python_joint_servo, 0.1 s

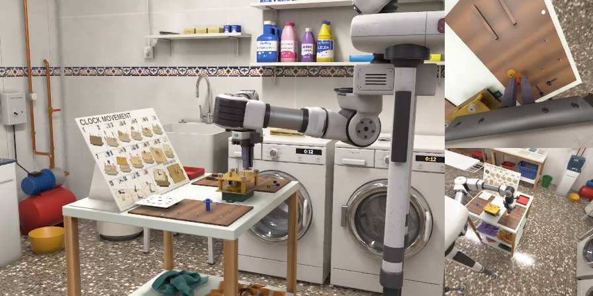R joints -35 97 85 118 81 91 120, 626 -175 70, -1 0 -100, -39 -92 0, 11. Torso joints 623. Base. Camera 53 1456 403, 37 -91 -16, -93 -38 0
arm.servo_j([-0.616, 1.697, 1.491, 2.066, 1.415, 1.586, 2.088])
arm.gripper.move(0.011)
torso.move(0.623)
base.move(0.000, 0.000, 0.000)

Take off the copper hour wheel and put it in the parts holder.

arm.servo_j([-0.560, 1.654, 1.567, 2.045, 1.496, 1.536, 2.112])
arm.gripper.move(0.000)
